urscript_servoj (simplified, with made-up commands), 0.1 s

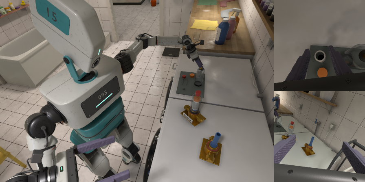R joints 27 27 26 138 -83 91 -19, 381 -156 1226, 47 87 -17, 88 -44 20, 128. L joints 106 113 -108 75 -93 54 -5, 294 802 932, 45 29 -85, 54 -84 0, 51. Torso joints 388. Base. Camera 602 -267 1702, -50 53 -69, 78 62 -10
right: servoj([0.4731, 0.4683, 0.4516, 2.4005, -1.4492, 1.5879, -0.3287])
right: rq_move(0)
left: servoj([1.8524, 1.9758, -1.8823, 1.3155, -1.6194, 0.9372, -0.0833])
left: rq_move(153)
set_torso([0.388])
set_base([0.000, 0.000, 0.0000])

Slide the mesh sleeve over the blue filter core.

right: servoj([0.4735, 0.4681, 0.4504, 2.4007, -1.4501, 1.5875, -0.3281])
left: servoj([1.8532, 1.9698, -1.9297, 1.3036, -1.6023, 0.8924, -0.0885])
left: rq_move(165)
set_base([0.000, 0.000, -0.0001])
